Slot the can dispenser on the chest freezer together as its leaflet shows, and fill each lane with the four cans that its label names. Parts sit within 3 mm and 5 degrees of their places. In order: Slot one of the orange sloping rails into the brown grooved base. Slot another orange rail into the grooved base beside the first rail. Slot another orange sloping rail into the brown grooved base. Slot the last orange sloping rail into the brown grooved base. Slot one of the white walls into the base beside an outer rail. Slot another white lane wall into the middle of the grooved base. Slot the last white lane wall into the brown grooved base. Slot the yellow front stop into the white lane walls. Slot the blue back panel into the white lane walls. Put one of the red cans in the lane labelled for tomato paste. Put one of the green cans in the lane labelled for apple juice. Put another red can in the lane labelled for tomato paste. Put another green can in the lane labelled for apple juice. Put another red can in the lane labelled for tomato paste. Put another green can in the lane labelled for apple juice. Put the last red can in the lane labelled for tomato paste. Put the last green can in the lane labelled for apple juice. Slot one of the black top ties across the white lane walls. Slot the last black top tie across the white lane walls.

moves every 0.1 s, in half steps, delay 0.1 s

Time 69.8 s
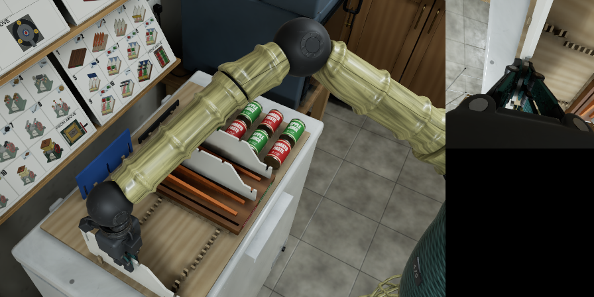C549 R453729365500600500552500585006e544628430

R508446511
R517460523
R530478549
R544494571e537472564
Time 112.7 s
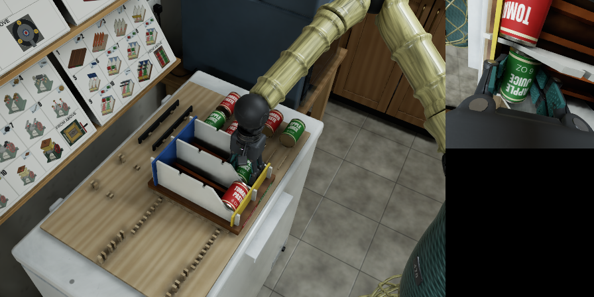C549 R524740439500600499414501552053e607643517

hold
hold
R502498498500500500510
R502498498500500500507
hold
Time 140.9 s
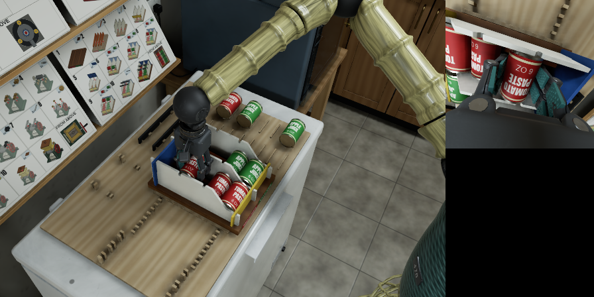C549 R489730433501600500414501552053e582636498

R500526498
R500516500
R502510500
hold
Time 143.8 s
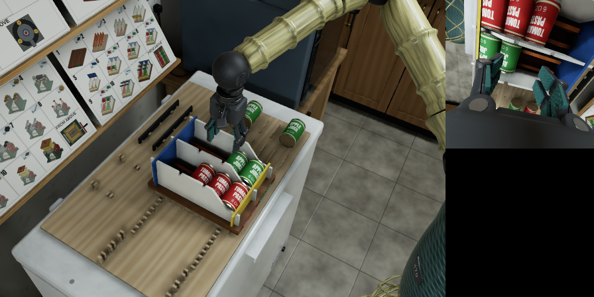C549 R512715449500600500414500552067e611636515

R582506557e593550549
R582514557e590560546
R580522556e590572544
R580532554
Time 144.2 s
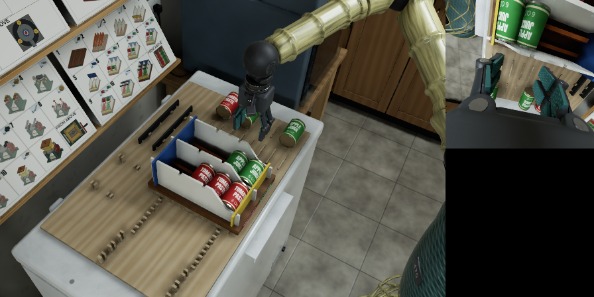C549 R530717461499600499414500551067e631647526

R578536554
R578536554
R578536554
R575536551
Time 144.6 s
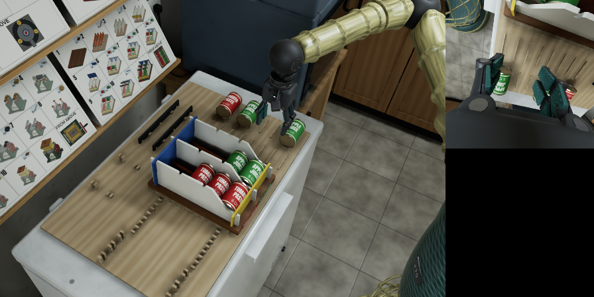C549 R548724473500600499414500552067e652668534

R566532544502502500500
R554526534
R537516523e538564495
R523510516e524528495
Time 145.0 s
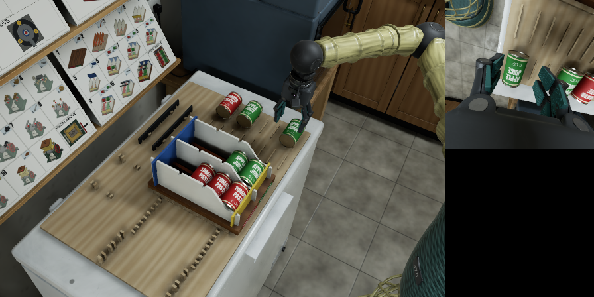C549 R562731483499600499415499552067e668696535

R510506508
hold
R500498500
hold
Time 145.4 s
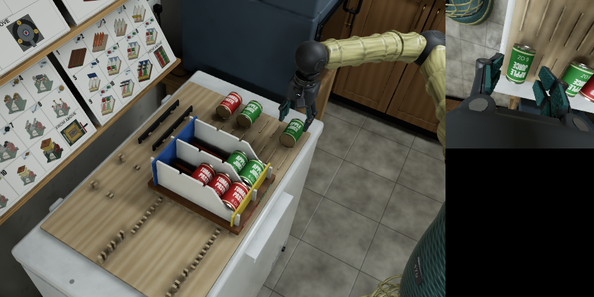C549 R565732485500600500415500552067e672700535

R500502498
R500516500
R500534502
R500552502
R500560502
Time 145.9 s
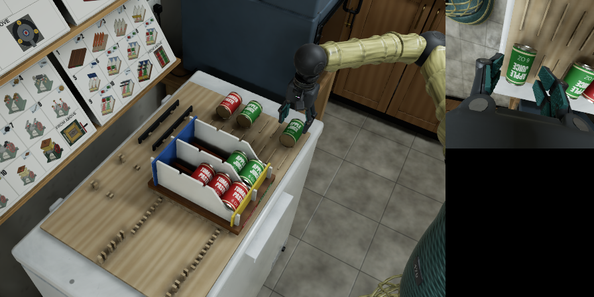C549 R565736486500600500415500552067e672701535

R500548502500498500500
R500534500
R500518498
R500508498
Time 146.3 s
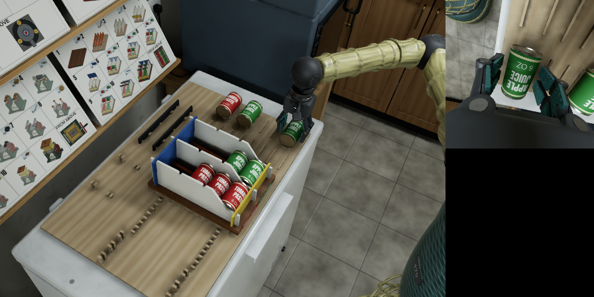C549 R565746486500600500414500551067e674703534

hold
hold
R500498498500500500460
R500498498500500500460
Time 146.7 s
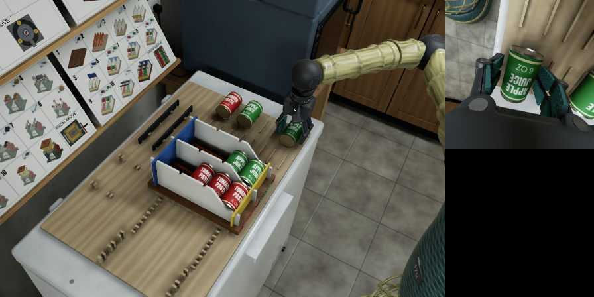C549 R565748486500600500414500551067e674703534

R500500498500500500460
R500500500500500500490
R502500500500500500490
R502500498500500500490
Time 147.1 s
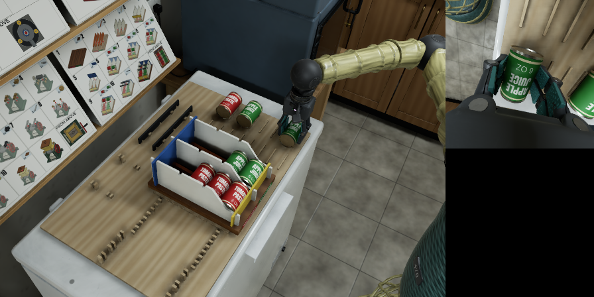C549 R565748486500600500414500551053e674703534

hold
R500500498
hold
hold
hold
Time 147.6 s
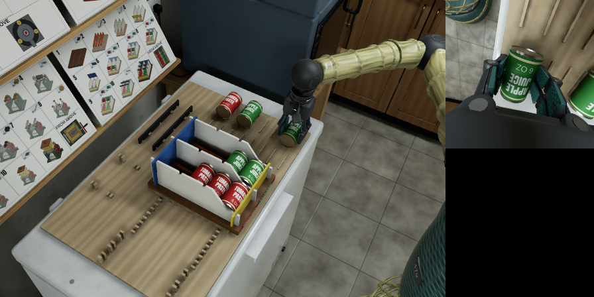C549 R565748486500600500414500551053e674703534

R500480498
R500460498
R493446495
R484440491
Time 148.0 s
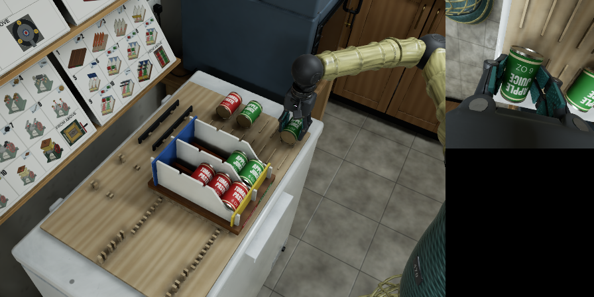C549 R565744486500600500414500551053e674703534

R461438479
R439442467
R425446460
R420448456
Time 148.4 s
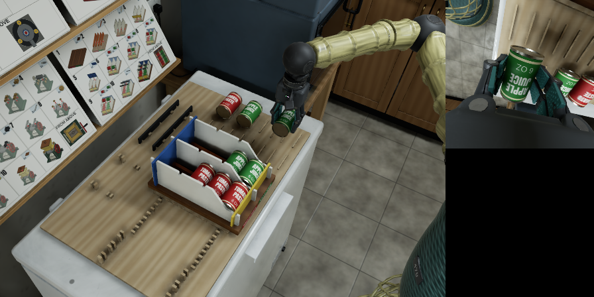C549 R555730481501600500414501551053e663687536

R420446456
R420446456
R421448458
R420452456
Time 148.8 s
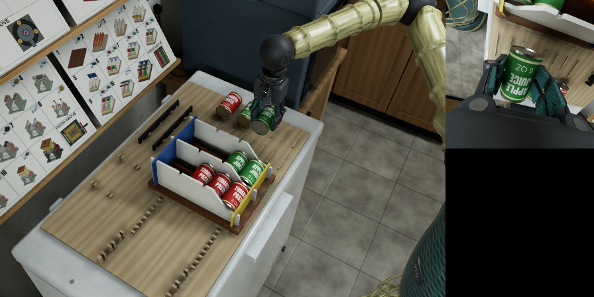C549 R538719472501600500414501551053e644661532

R416466455e413430462
R412480454e408444459
R410492454
R412496454
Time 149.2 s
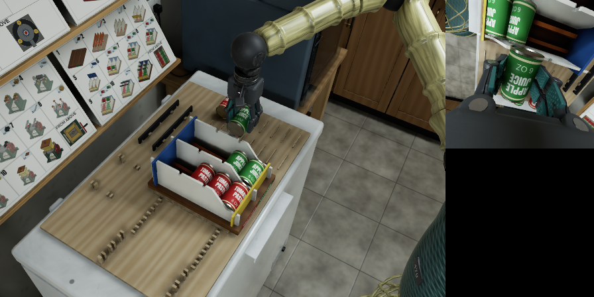C549 R519713462501600500414501551053e625645524

R425500458
R438502465
R457506478e457496480
R473510487498500500500
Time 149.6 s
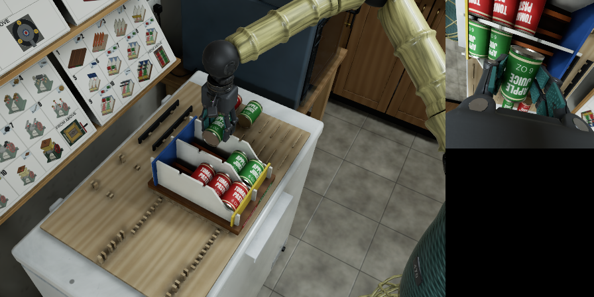C549 R505713455501600500414501552053e608637514

R487508494
hold
hold
hold
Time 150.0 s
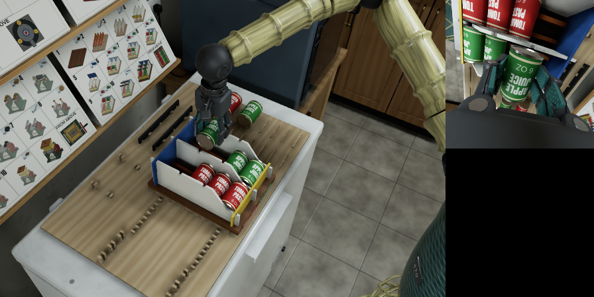C549 R501715453501600499414501552053e604637512

R502502500500500502500
R502506500
R502512500
R500520500
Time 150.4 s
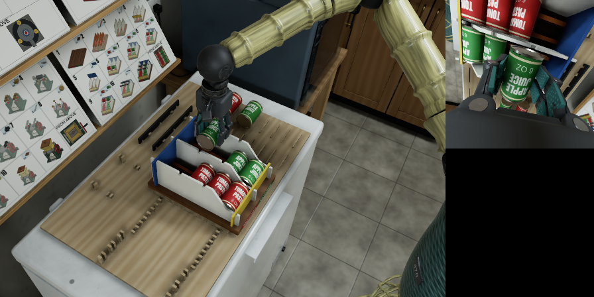C549 R501716453500600499414500552053e604638513

R500532498
R500540498
R502544498
R502546498e491520504
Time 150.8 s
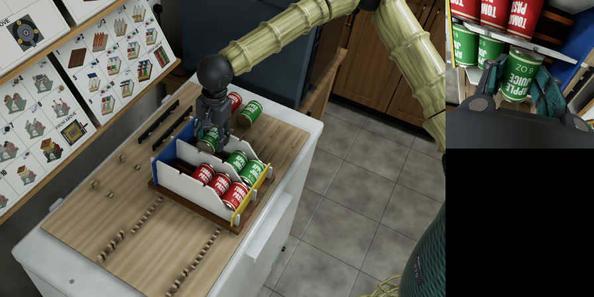C549 R501724453500600499414500552053e603639513

R500546498e491520504
R500546500e491520504
R502538498
R502526498
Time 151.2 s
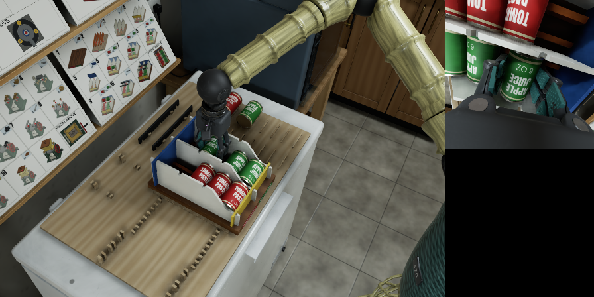C549 R501734453500600499414500552053e600643513

R502514498
R500508498
hold
hold
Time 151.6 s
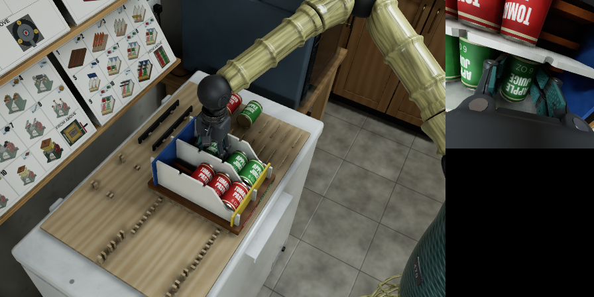C549 R501738453500600499414500552053e599645514

R502498498
hold
hold
hold
R500498500500500500510
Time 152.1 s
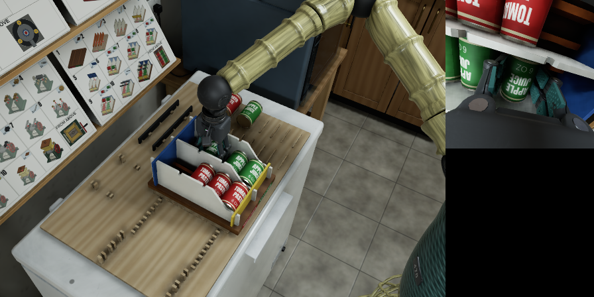C549 R501738453500600499414500552053e599645514

R500498500500500500507
hold
hold
hold
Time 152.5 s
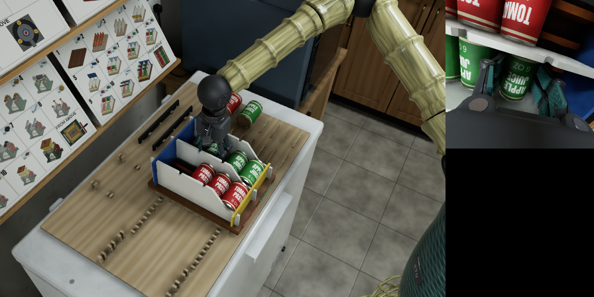C549 R501738453500600499414500552060e599645514

hold
R500480498
R500458498
R502440498e514482499
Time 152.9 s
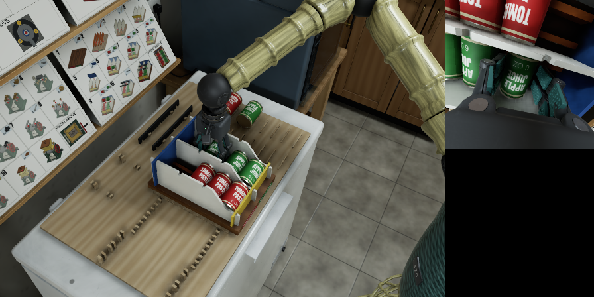C549 R501735453500600499414500552060e600644513

R502434500e515486501
R502432508
R503436518500500500507
R508450541
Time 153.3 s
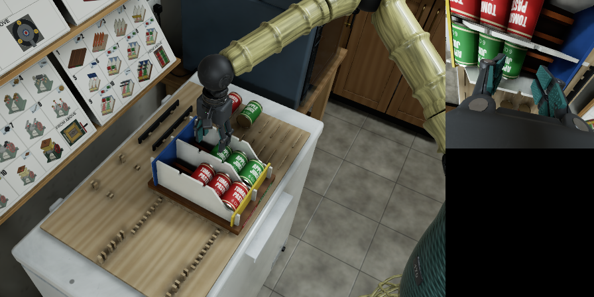C549 R501721454499600499414500552060e603640514

R515468566e543512524
R519488586e549526531
R521500598e551532533
R521512600502502498500e549534531
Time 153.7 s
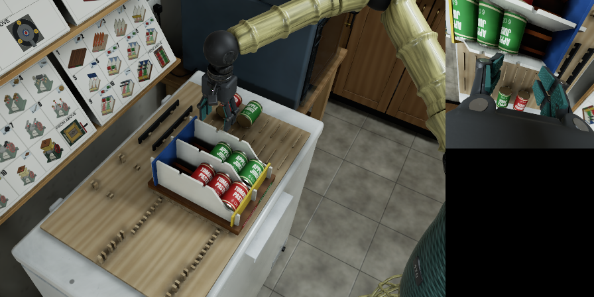C549 R504715467499600499414500551067e613642518

R523524597e546538530
R523534595502500500500e542540527
R521540598e541540525
R520542594e539542523
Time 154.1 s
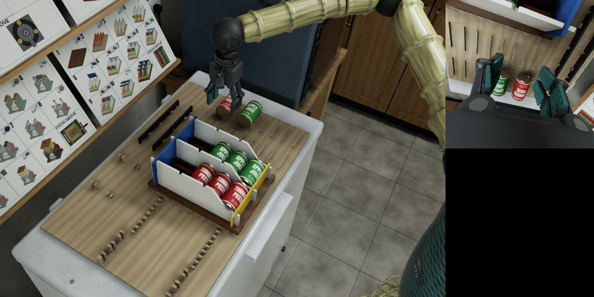C549 R510721491500600499414500552067e623650525

R519540590e536538519
R517536578e529532515
R514528564e520524510
R510518543504500499500e516516507
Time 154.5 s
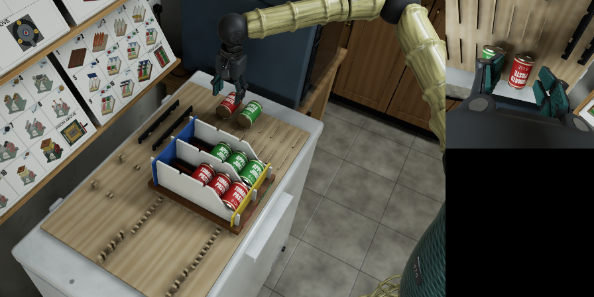C549 R513729509500600499414500552067e631659530

R507510527
R502504512
R500500502500500500500
hold
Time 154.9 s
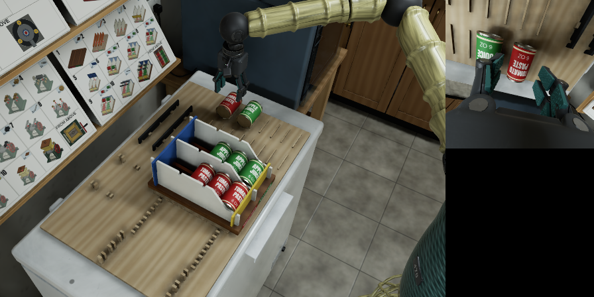C549 R515732516500600500414500552067e633661531

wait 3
R499498496
hold
R499498496
hold
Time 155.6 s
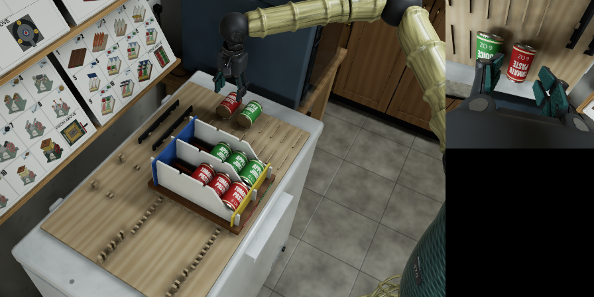C549 R515732516500600500414500552067e633661531

hold
R500516500
R500534500
R500550500
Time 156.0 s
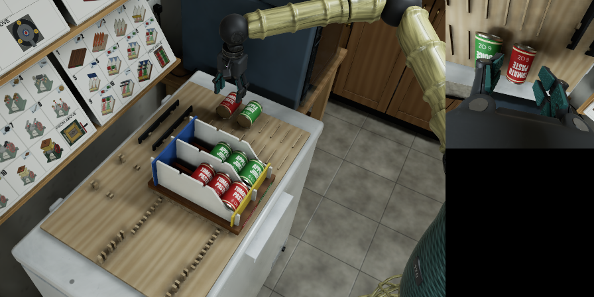C549 R515734516500600500414500552067e633661531

R500554500
R500546500
R500532500
R502518498
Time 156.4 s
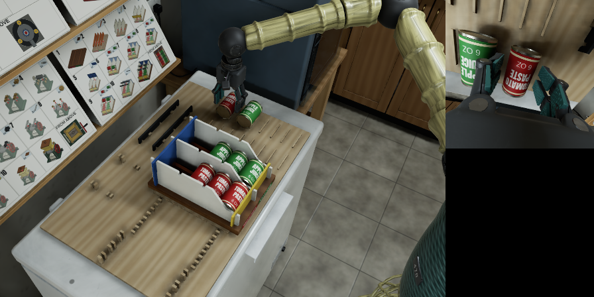C549 R514745516500600500414500552067e631663531

R502508498
hold
hold
R500498498500500500460
R500498498500500500460
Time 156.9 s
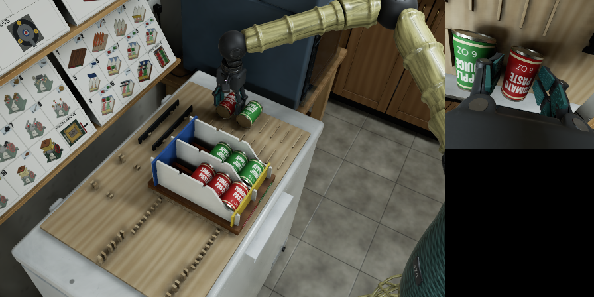C549 R515747516500600500415500552067e631664531

R500498498500500500460
R502500498500500500460
R500498498500500500490
R500498498500500500490
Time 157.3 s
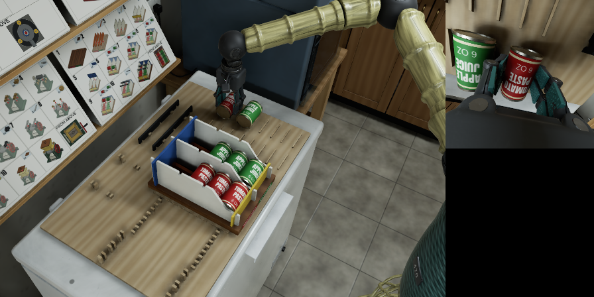C549 R515747516500600500415500552053e631664531

R500498498500500500490
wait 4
R502478500
R500456498e506498501
R498440492
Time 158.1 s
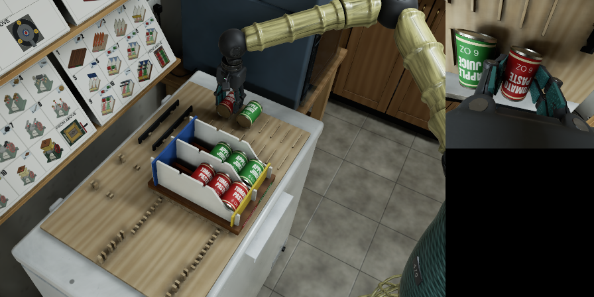C549 R515744516500600500414500552053e632663531

R495434483502500500500
R482432459502500502500
R471434434503500504500
R466436421503500504500e466462482
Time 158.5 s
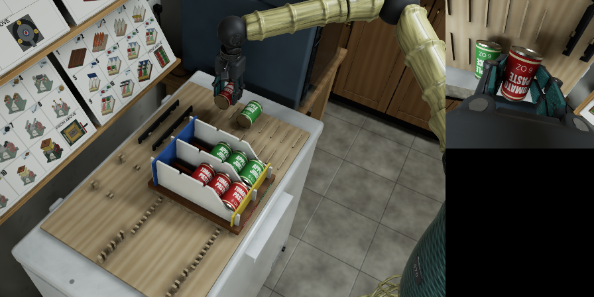C549 R513732512499600500414499552053e631659530

R466438417503500504500
R466440417501500504500
R464440417501500504500
R463450415501500506500e455458470
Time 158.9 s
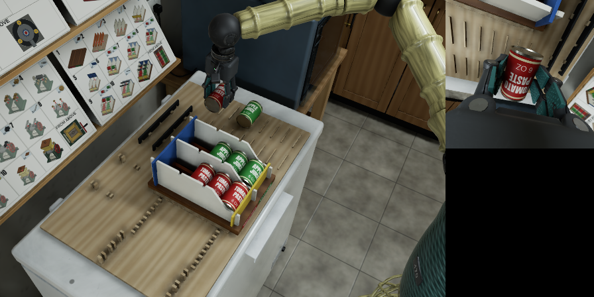C549 R504717492496600503415495552053e623650525

R462464408501500506500e451464469
R459480404503500506500e445466466
R457490402503500506500
R459496402501500506500
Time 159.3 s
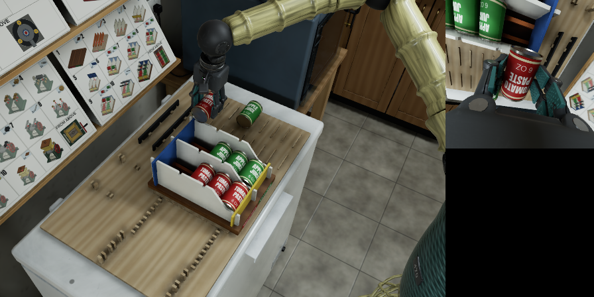C549 R497711475493600504415492552053e612641518

R459496402501498506500e441472456
R459496404501498506500e438476453
R459498406501500506500e440476451
R463498415501500506500e447478455
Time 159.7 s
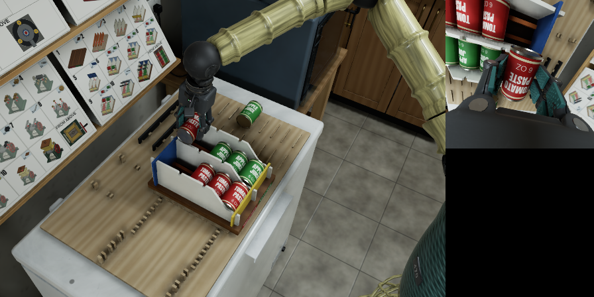C549 R486711452489599506415487551053e598634507

R472502430e454486462
R481508455501500504500
R489514476
R496508491
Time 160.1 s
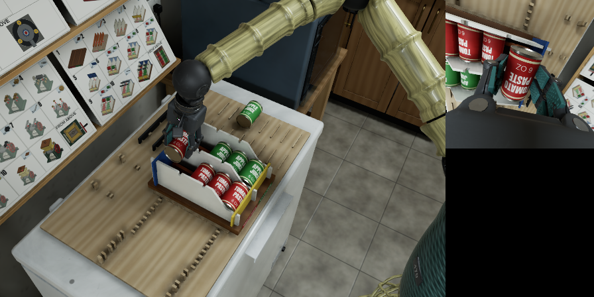C549 R481712439487599507415485551053e588630499

hold
hold
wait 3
R502500500
hold
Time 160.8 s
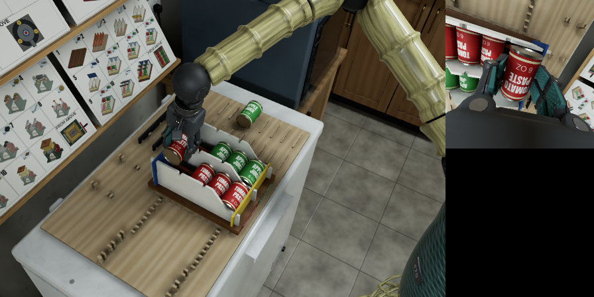C549 R480713438486599507416484551053e587631498

hold
R500498500
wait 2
R500504498
R499510496
R500516498502500500500
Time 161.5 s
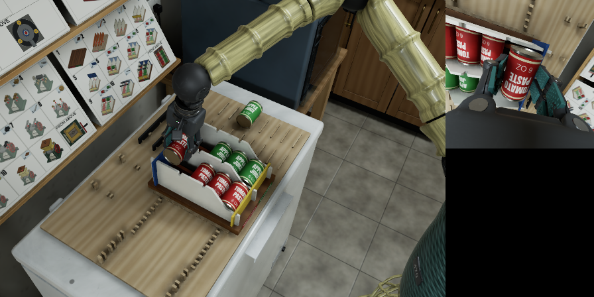C549 R480714438486599507416484551053e587631498

R500520500
R500528500
R498534498e491518504
R496540499
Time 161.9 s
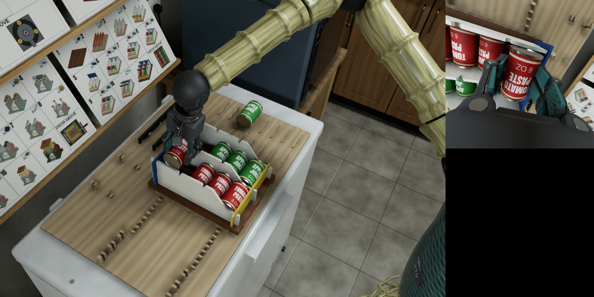C549 R480719438486599508416484551053e585632498

R496544501
R498542500
R498536500
R500532500
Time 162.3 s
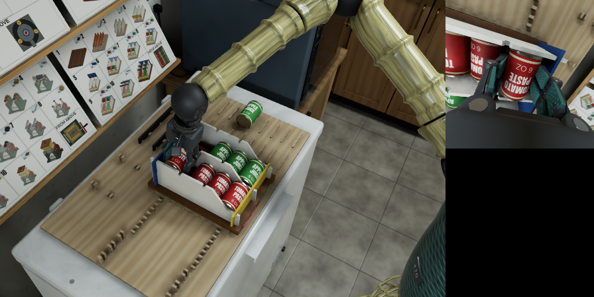C549 R479728438486599508416484551053e582636498

R500526500e493516503
R498516500
R498510500
R500506498
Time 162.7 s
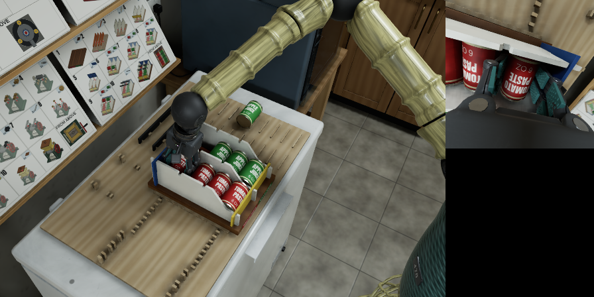C549 R479734439486599508416484551053e581638498

R502504498
hold
hold
hold
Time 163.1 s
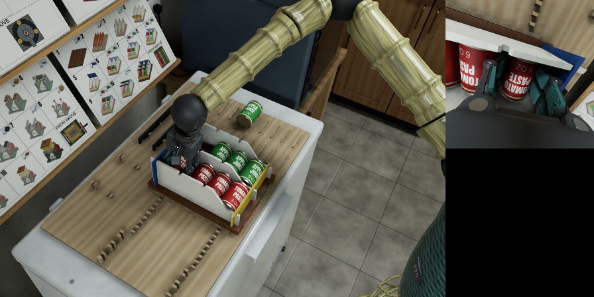C549 R479736439486599508416484551053e580639498

R500498498500500500510
R500498498500500500504
hold
hold
